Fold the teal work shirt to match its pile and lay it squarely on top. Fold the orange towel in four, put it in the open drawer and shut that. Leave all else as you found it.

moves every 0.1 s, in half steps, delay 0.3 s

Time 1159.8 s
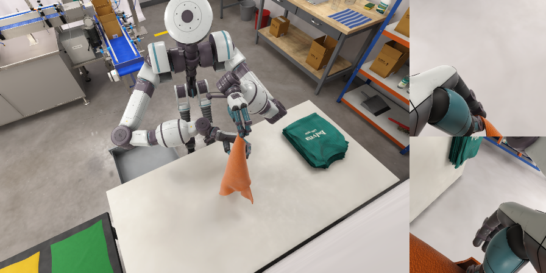C554 R534743394535509407594500535036t521530653i530586655m506586654e378746429 L528674379520558421486582556000t519450653i530435656m506442651e589746468

hold
hold
hold
hold
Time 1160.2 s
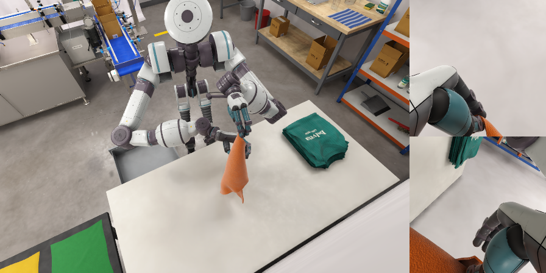C554 R534743394535509407594500535036t521530653i530586655m506586654e378746429 L528674379520558421486582556000t519450653i530435656m506442651e589746468

hold
hold
hold
hold
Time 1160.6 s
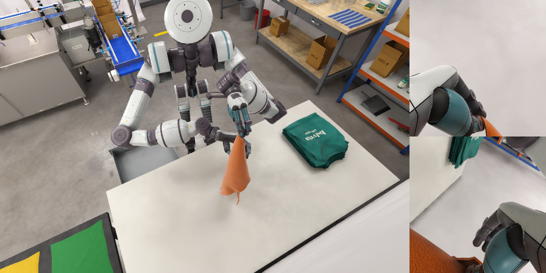C554 R534743394535509407594500535036t521530653i530586655m506586654e378746429 L528674379520558421486582556000t519450653i530435656m506442651e589746468

hold
hold
hold
hold
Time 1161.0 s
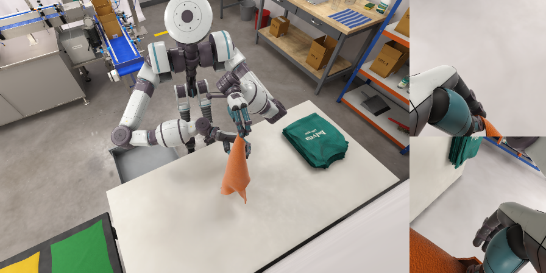C554 R534743394535509407594500535036t521530653i530586655m506586654e378746429 L528674379520558421486582556000t519450653i530435656m506442651e589746468

hold
hold
hold
hold
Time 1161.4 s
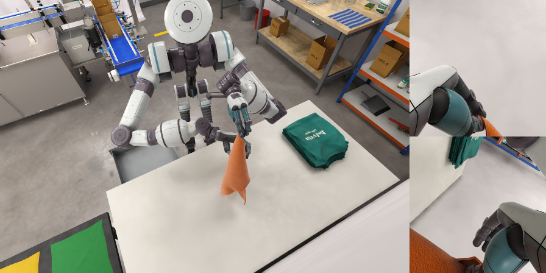C554 R534743394535509407594500535036t521530653i530586655m506586654e378746429 L528674379520558421486582556000t519450653i530435656m506442651e589746468

hold
hold
hold
hold
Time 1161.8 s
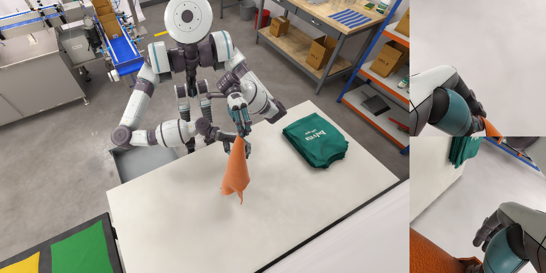C554 R534743394535509407594500535036t521530653i530586655m506586654e378746429 L528674379520558421486582556000t519450653i530435656m506442651e589746468

hold
hold
hold
hold
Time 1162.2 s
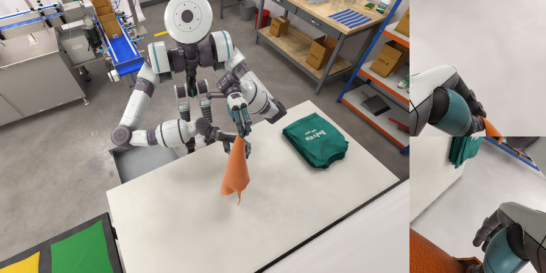C554 R534743394535509407594500535036t521530653i530586655m506586654e378746429 L528674379520558421486582556000t519450653i530435656m506442651e589746468

hold
hold
hold
hold
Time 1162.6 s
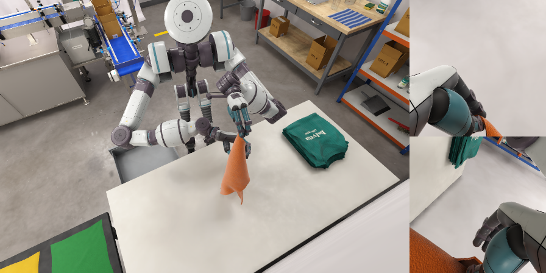C554 R534743394535509407594500535036t521530653i530586655m506586654e378746429 L528674379520558421486582556000t519450653i530435656m506442651e589746468

hold
hold
hold
hold
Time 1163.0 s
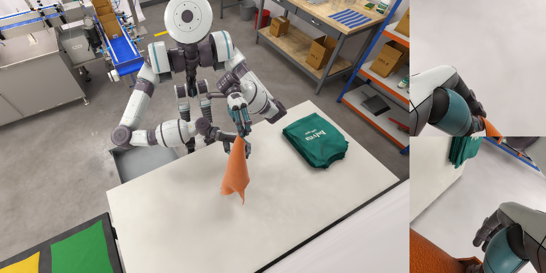C554 R534743394535509407594500535036t521530653i530586655m506586654e378746429 L528674379520558421486582556000t519450653i530435656m506442651e589746468

hold
hold
hold
hold
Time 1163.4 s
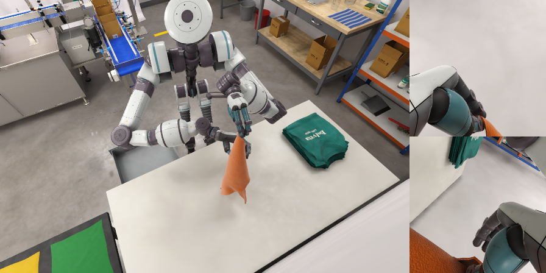C554 R534743394535509407594500535036t521530653i530586655m506586654e378746429 L528674379520558421486582556000t519450653i530435656m506442651e589746468

hold
hold
hold
Rt500504500i500496500m500497500
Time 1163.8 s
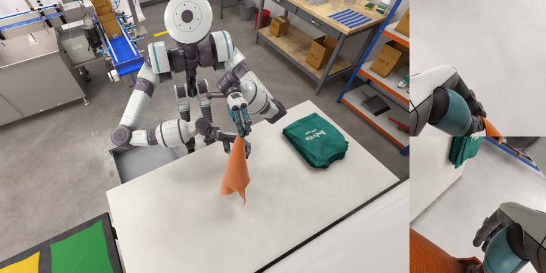C554 R534743394535509407594500535036t521530653i530586655m506586654e378746429 L528674379520558421486582556000t519450653i530435656m506442651e589746468

Rt500506500i500494500m500495500
Ri500494500
Rt500505500i500494500m500495500
Rt500504500i500494500m500495500
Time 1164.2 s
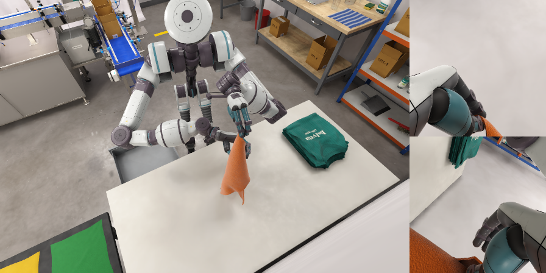C554 R534743394535509407594500535033t521531653i530585655m506585654e378746429 L528674379520558421486582556000t519450653i530435656m506442651e589746468

Rt500504500i500494500m500495500
Rt500504500i500494500m500495500
Rt500504500i500494500m500495500
Rt500505500i500493500m500495500
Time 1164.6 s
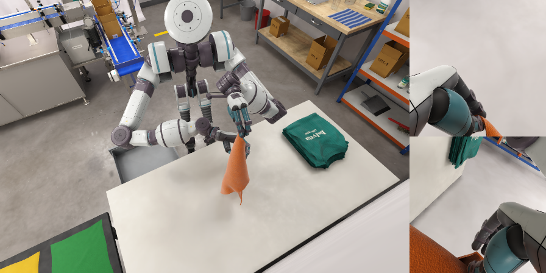C554 R534743394535509407594500535019t522538653i530576655m506578654e378746429 L528674379520558421486582556000t519450653i530435656m506442651e589746468

Rt500505500i500493500m500495500
Rt500505500i500493499m500495500
Rt500505500i500493499m500495500
Rt500505500i500494499m500495500
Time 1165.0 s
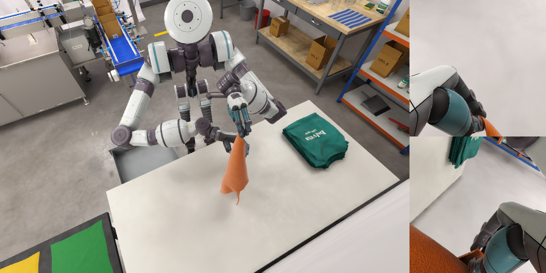C554 R534743394535509407594500535008t522543653i530570655m506573655e378746429 L528674379520558421486582556000t519450653i530435656m506442651e589746468

Rt500506500i500494499m500495500
Rt500503499i500497499m500495500
Rm500495500
Rt501516495i499489496m500497498
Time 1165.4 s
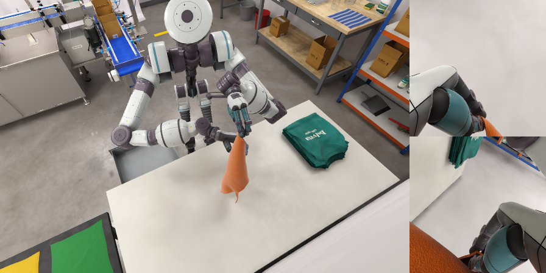C554 R534743394535509407594500535001t522545654i530566656m506567655e378746429 L528674379520558421486582556000t519450653i530435656m506442651e589746468

Rt503531489i498482492m500494495
Rt505543482i498475488m501491494
Rt505543481i499474487
hold
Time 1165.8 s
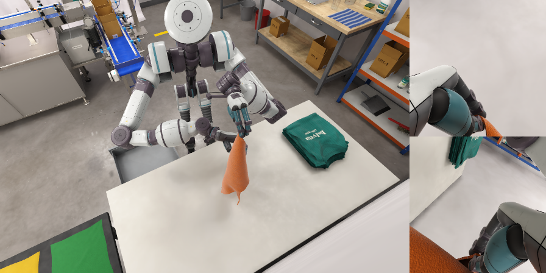C554 R534743394535509407594500535000t521544655i530563655m506562654e378746429 L528674379520558421486582556000t519450653i530435656m506442651e589746468

Ri499473487
hold
hold
hold
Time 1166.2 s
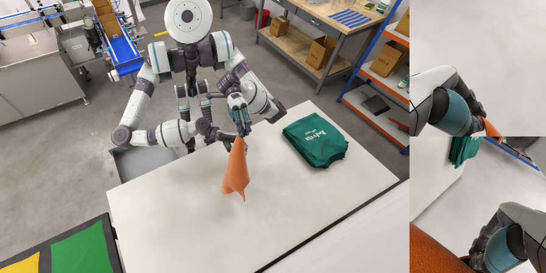C554 R534743394535509407594500535000t521547654i531563655m507563653e378746429 L528674379520558421486582556000t519450653i530435656m506442651e589746468

hold
hold
hold
hold
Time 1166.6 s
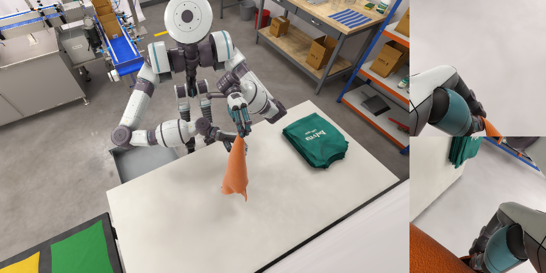C554 R534743394535509407594500535000t520547654i530563655m507562653e378746429 L528674379520558421486582556000t519450653i530435656m506442651e589746468

hold
hold
hold
hold
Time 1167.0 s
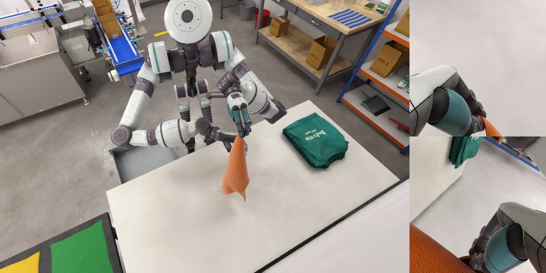C554 R534743394535509407594500535000t520547654i530563655m507562653e378746429 L528674379520558421486582556000t519450653i530435656m506442651e589746468

hold
hold
hold
hold
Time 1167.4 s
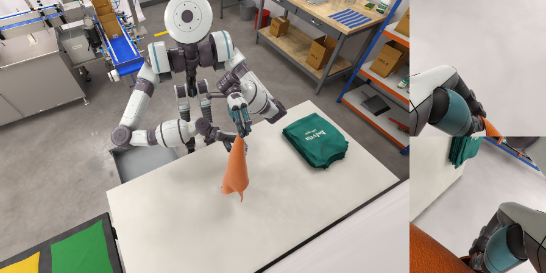C554 R534743394535509407594500535000t520547654i530563655m507562653e378746429 L528674379520558421486582556000t519450653i530435656m506442651e589746468

hold
hold
hold
hold
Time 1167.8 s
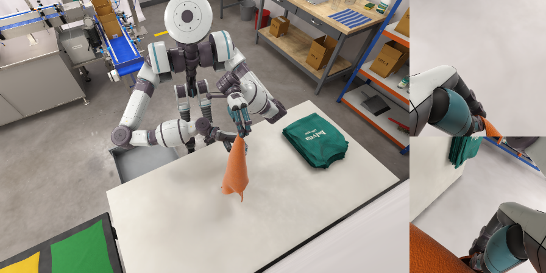C554 R534743394535509407594500535000t520547654i530563655m507562653e378746429 L528674379520558421486582556000t519450653i530435656m506442651e589746468

hold
hold
hold
hold
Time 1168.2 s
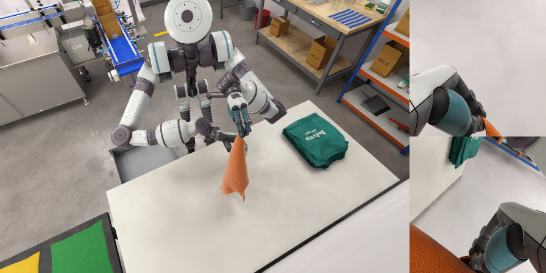C554 R534743394535509407594500535000t520547654i530563655m507562653e378746429 L528674379520558421486582556000t519450653i530435656m506442651e589746468

hold
hold
R491496507504498502500 L504500496502498500500
R482490518506498503500 L507500491504496502500
R473482525510498503500e471456495 L509500487506494503500
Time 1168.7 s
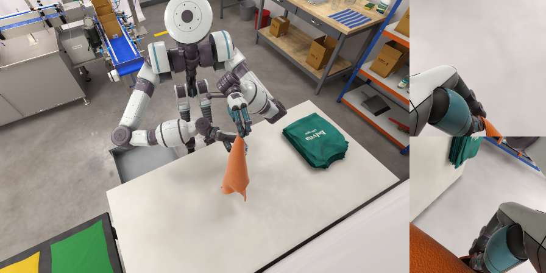C554 R534743394535509407594500535000t520547654i530563655m507562653e378746429 L528674379520558421486582556000t519450653i530435656m506442651e589746468

R467480532513496505500e468452498 L508500485508492503500
R462472535515496506500e462442498 L510500481510490503500
R460470537517496508500 L512502481512490503500
R462466537519494508500 L512504481513490505500
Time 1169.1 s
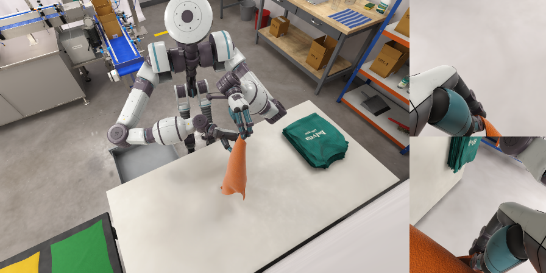C554 R531741397536514408593500536000t520547654i530563655m507562653e375742428 L530674377522561424483579558000t519450653i530435656m506442651e588745467

R464464536519494508500 L512504483513490505500
R464458534519496508500 L510506483511490505500
R464454534521496508500 L508508483510492503500
R461452533521494508500 L508508483510494503500
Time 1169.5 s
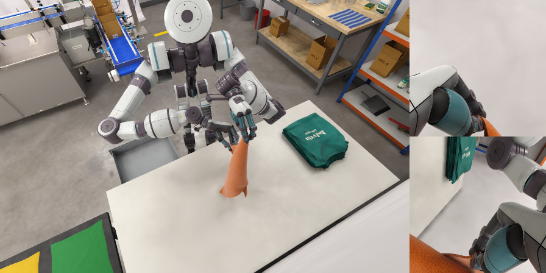C554 R523735405539526412592500540000t520547654i530563655m507562653e367729428 L532675373525567431477574563000t519450653i530435656m506442651e585741464

R463450532519494510500 L508508485508494503500
R465446530519494510500e469412514 L508510485509494505500
R469442526519496510500 L506512485509494505500
R472440521521496510500 L508512485511494505500
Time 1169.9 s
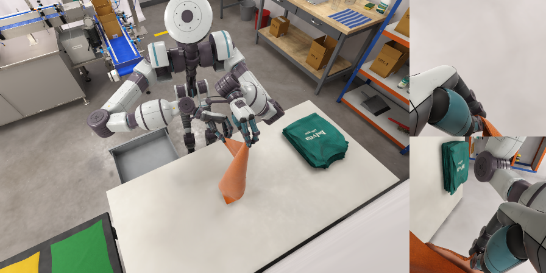C554 R515727412540540417590500543000t520547654i530563655m507562653e359715430 L534677370527573437472568567000t519450653i530435656m506442651e582739461

R476440517521496510500 L506512485510494503500
R481440510521494510500 L506510485508492503500
R485440506521494510500 L504510485508492503500
R486438502521496512500 L506510485509494505500
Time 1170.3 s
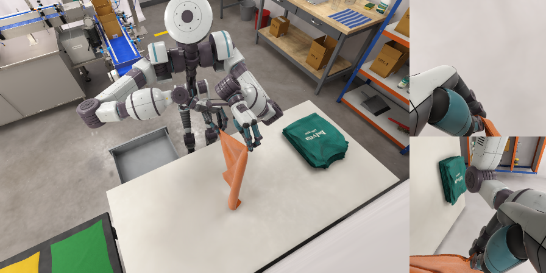C554 R509716418539553425589500546000t520547654i530563655m507562653e354699433 L536679367527578443467563570000t519450653i530435656m506442651e579738459

R488438501521496512500e510450503 L507512487509494505500
R490436499521496512500e514454500 L507514487507494505500
R490434499521496512500e514460498 L505512487506494503500
R490436497519498512500e519464494 L505512489506494503500
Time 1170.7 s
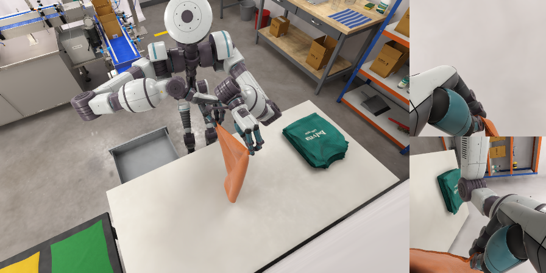C554 R505705420537566434587500549000t520547654i530562655m507562653e352688435 L537682364527582450462557572000t519450653i530435656m506442651e577736457

R491444495519498510500e521470494 L503512490506494503500
R493454495515498508500 L503510492504494504500
R496462496511498507500 L503504492504496502500
R498482500
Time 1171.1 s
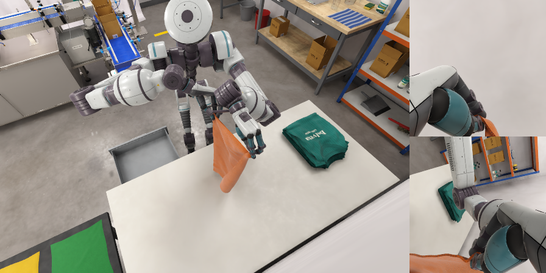C554 R503691420532578447586500551000t520547654i530562655m507562654e356678434 L538685362527585455456552574000t519450653i530435656m506442651e574735455

R500492500502500502500
hold
hold
hold
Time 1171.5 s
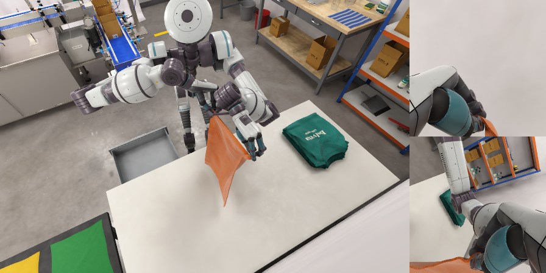C554 R502686419530582451585500552000t520547654i530562655m507562654e359676433 L538686361527587458455550574000t519450653i530435656m506442651e573735455

hold
hold
hold
hold
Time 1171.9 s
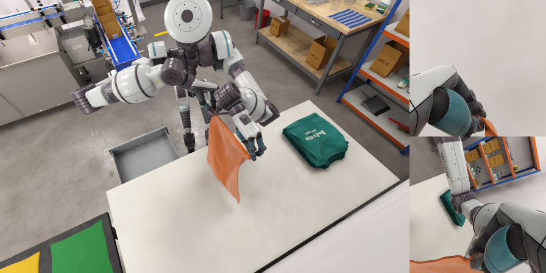C554 R502686419530582451585500552000t520547654i530562655m507562654e359676433 L538686361527587458455550574000t519450653i530435656m506442651e573735455

hold
hold
hold
hold
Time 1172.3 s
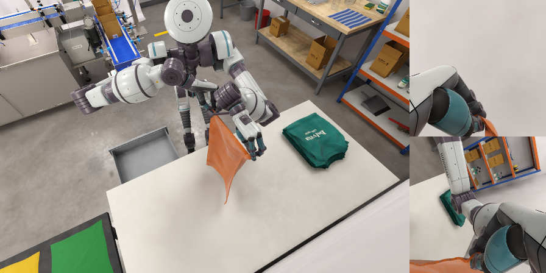C554 R502686419530582451585500552000t520547654i530562655m507562654e359676433 L538686361527587458455550574000t519450653i530435656m506442651e573735455

hold
hold
hold
hold
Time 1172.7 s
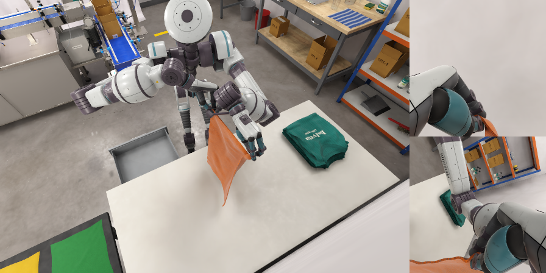C554 R502686419530582451585500552000t520547654i530562655m507562654e359676433 L538686361527587458455550574000t519450653i530435656m506442651e573735455

hold
hold
hold
hold
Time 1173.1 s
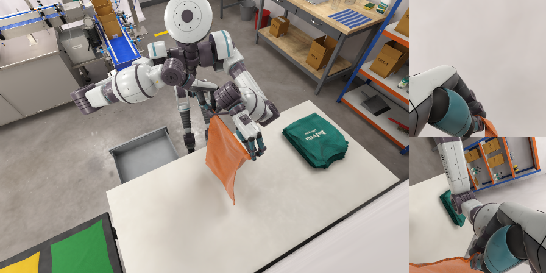C554 R502686419530582451585500552000t520547654i530562655m507562654e359676433 L538686361527587458455550574000t519450653i530435656m506442651e573735455

hold
hold
hold
hold
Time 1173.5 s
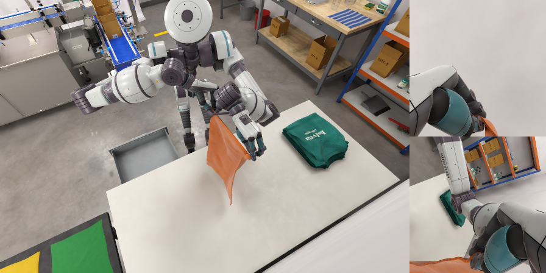C554 R502686419530582451585500552000t520547654i530562655m507562654e359676433 L538686361527587458455550574000t519450653i530435656m506442651e573735455

hold
hold
hold
hold
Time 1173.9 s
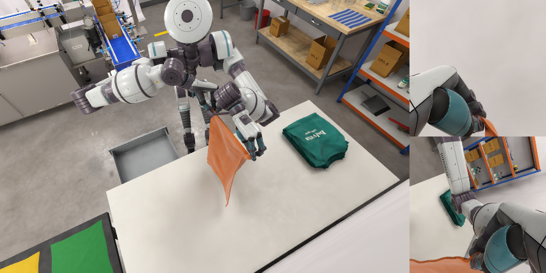C554 R502686419530582451585500552000t520547654i530562655m507562654e359676433 L538686361527587458455550574000t519450653i530435656m506442651e573735455

hold
hold
hold
hold
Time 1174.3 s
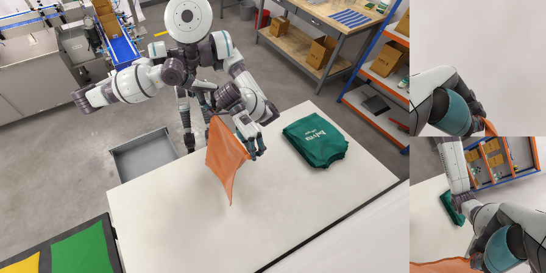C554 R502686419530582451585500552000t520547654i530562655m507562654e359676433 L538686361527587458455550574000t519450653i530435656m506442651e573735455

hold
hold
hold
hold
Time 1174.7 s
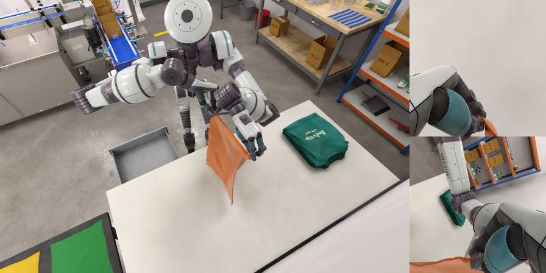C554 R502686419530582451585500552000t520547654i530562655m507562654e359676433 L538686361527587458455550574000t519450653i530435656m506442651e573735455

hold
hold
hold
hold
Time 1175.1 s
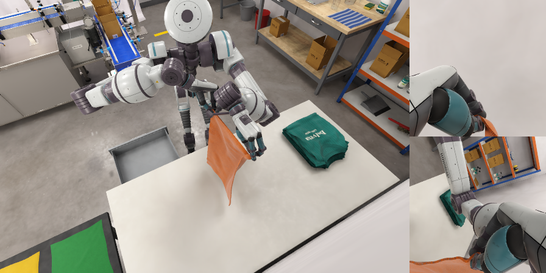C554 R502686419530582451585500552000t520547654i530562655m507562654e359676433 L538686361527587458455550574000t519450653i530435656m506442651e573735455

hold
hold
hold
hold
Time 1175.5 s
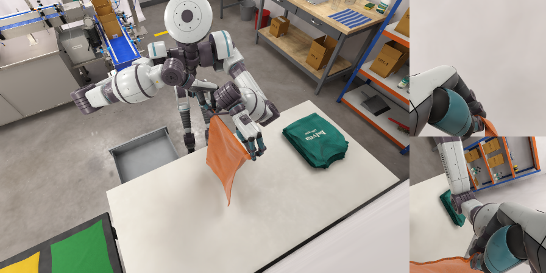C554 R502686419530582451585500552000t520547654i530562655m507562654e359676433 L538686361527587458455550574000t519450653i530435656m506442651e573735455

hold
hold
hold
hold
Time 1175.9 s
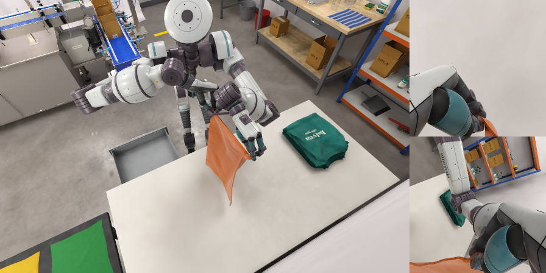C554 R502686419530582451585500552000t520547654i530562655m507562654e359676433 L538686361527587458455550574000t519450653i530435656m506442651e573735455

hold
hold
hold
hold
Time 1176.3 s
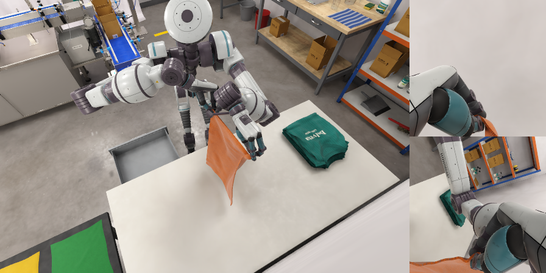C554 R502686419530582451585500552000t520547654i530562655m507562654e359676433 L538686361527587458455550574000t519450653i530435656m506442651e573735455

hold
hold
hold
hold
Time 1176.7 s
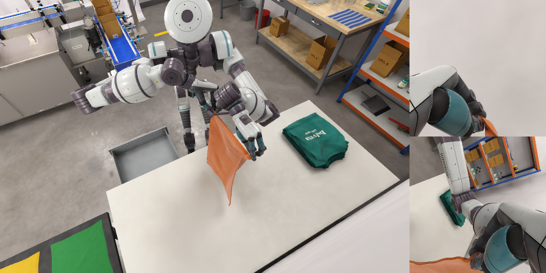C554 R502686419530582451585500552000t520547654i530562655m507562654e359676433 L538686361527587458455550574000t519450653i530435656m506442651e573735455

hold
R489506495 L489506495500500502500
R477512491 L477512489
R462520484 L460518482502502502500
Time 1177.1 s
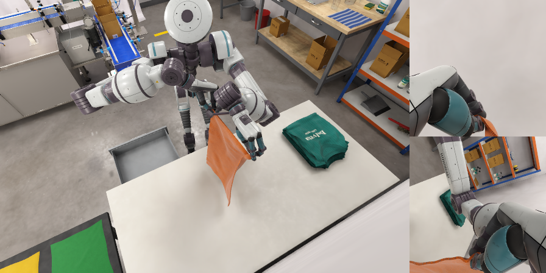C554 R502686419530582451585500552000t520547654i530562655m507562654e359676433 L538686361527587458455550574000t519450653i530435656m506442651e573735455

R454522481502502500500 L449520478e472500485
R447526480e457522525 L443526474502502502500e468502486
R445532478502502502500e451524528 L443532474502502504500
R447534478502504502500e457524527 L441534475504502504500
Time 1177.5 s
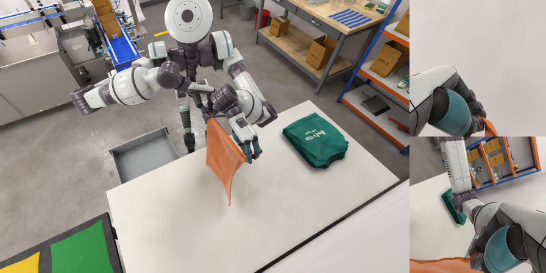C554 R496689416530582452585500552000t520547654i530562655m507562654e353680436 L531689358525587458455549575000t519450653i530435656m506442651e569735453

R447540478e459528527 L441540473506502503500
R449538478502504502500 L442538472504504504500
R447544478 L442544472504504504500
R451542479502504502500 L445542474504504504500
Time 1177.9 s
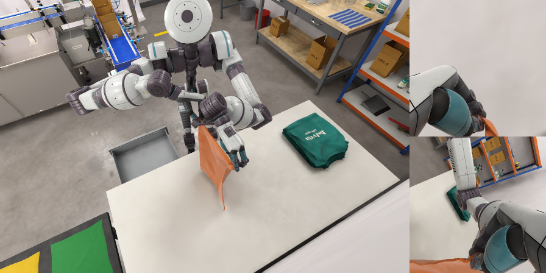C554 R485696412528583452587500550000t520547654i530562655m507562654e344685441 L519696353523589461455545577000t519450653i530435656m506442651e560736450

R451544479502504502500 L445542474506504503500
R451546479504504504500 L447544474
R451546479e465522530 L445546474504502504500
R453546479502502502500e469518530 L447548474504504504500
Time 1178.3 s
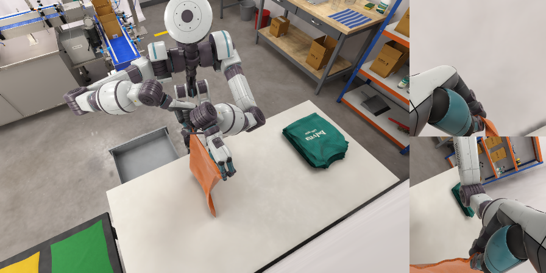C554 R475705407526584453588500548000t520547654i530562655m507562654e336691447 L508705348519591464456541580000t519450653i530435656m506442651e552739448

R454546481502504502500e471518529 L449548476504504504500
R458544483e475516527 L453544477504502502500
R462542484502502502500 L460540480504502502500
R468534486502502502500 L466532484502502502500
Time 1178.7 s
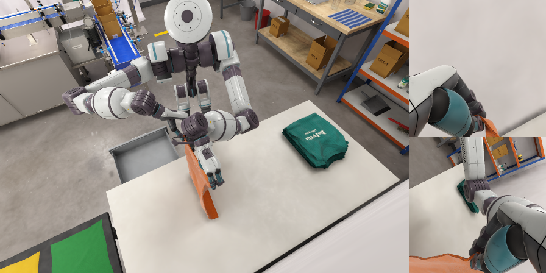C554 R465715403524586454589500546000t520547654i530562655m507562654e330695453 L496715342517593467457537582000t519450653i530435656m506442651e544742447

R477526491 L475526489502502502500e488504497
R489514495 L487514493
R498504498
hold
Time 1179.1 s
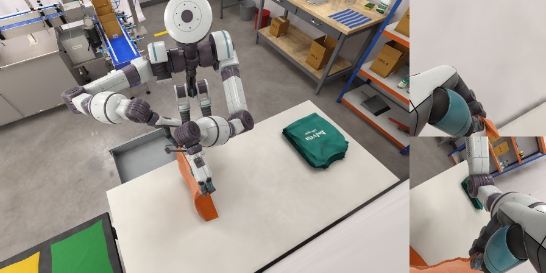C554 R459721400523586455589500545000t520547654i530562655m507562654e327698456 L489721339516594469458535584000t519450653i530435656m506442651e539743446

hold
hold
R498500500
hold
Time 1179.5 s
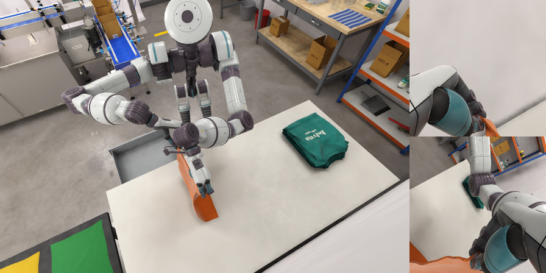C554 R458723400523586455589500545000t520547654i530562655m507562654e326699457 L489722339515594469458534584000t519450653i530435656m506442651e538743446

R496500500
hold
hold
hold
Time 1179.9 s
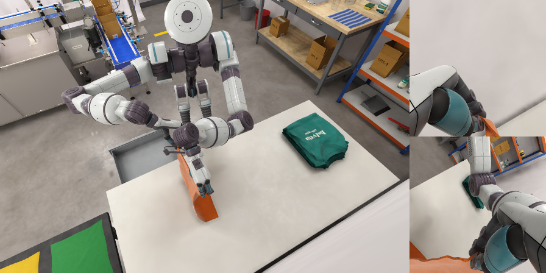C554 R458723400523586455589500545000t520547654i530562655m507562654e326699457 L488722339515594469458534584000t519450653i530435656m506442651e538743446

hold
hold
hold
hold
